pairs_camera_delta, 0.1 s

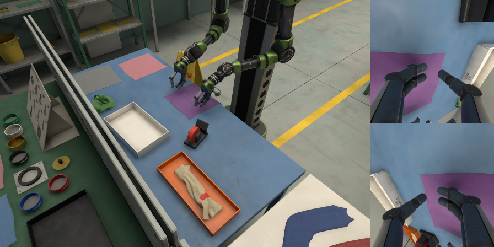R -60 -237 1449, -31 88 36, 76 0 65, 21, tips 0 -20 145, 12 18 146, -12 19 146. L 76 -114 1326, -43 76 48, -66 10 -75, 21, tips 0 20 146, 12 -18 147, -12 -18 147. Base. Camera 944, -3 -69 -72

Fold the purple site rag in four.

R: position x=+30 y=-19 z=+10 rotation rx=-1.3 ry=-3.2 rz=+3.0 grip=+10 thumb thumb_x=+0 thumb_y=-5 thumb_z=+0 index index_x=+0 index_y=+5 index_z=+0 middle middle_x=+0 middle_y=+5 middle_z=+0 | L: position x=+28 y=-20 z=+10 rotation rx=-3.8 ry=-2.0 rz=+1.4 grip=+10 thumb thumb_x=+0 thumb_y=+4 thumb_z=+0 index index_x=+0 index_y=-5 index_z=+0 middle middle_x=+0 middle_y=-5 middle_z=+0 | base forward=+0 left=+0 turn_left=+0.0
